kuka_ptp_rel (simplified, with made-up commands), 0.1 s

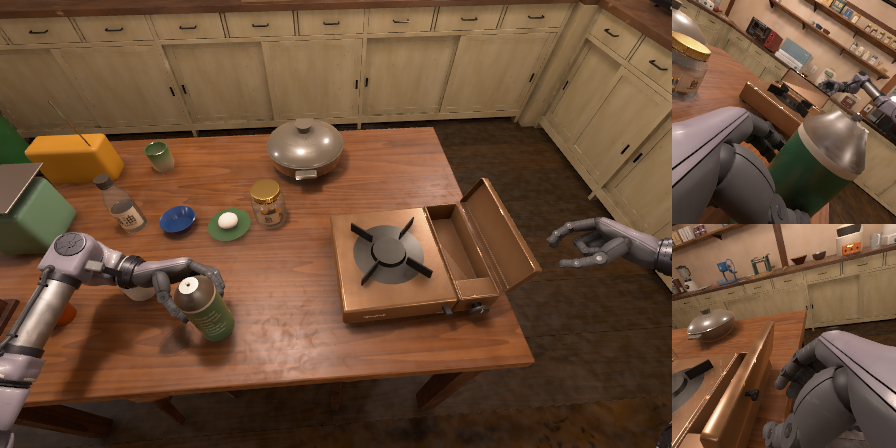R joints 61 24 40 67 -86 -9, 686 -323 872, -18 73 -66, 97 23 -1, 35, tips 15 22 124, 23 72 125, 5 72 125, -11 40 66, -27 38 59. L joints 15 48 81 120 -91 -4, 434 339 816, -47 -81 -34, -86 50 0, 59, tips 15 -11 124, 24 -86 125, 5 -84 125, -11 -40 64, -27 -38 58. Torso joints 619. Base. Head 14 52. Camera 233 19 1406, 60 15 -78, 25 -97 0

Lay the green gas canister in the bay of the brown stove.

R: GRIP(35.5)
L: PTP_REL {A1 0.08, A2 0.08, A3 0.06, A4 0.07, A5 0.00, A6 0.13}
L: GRIP(44.4)
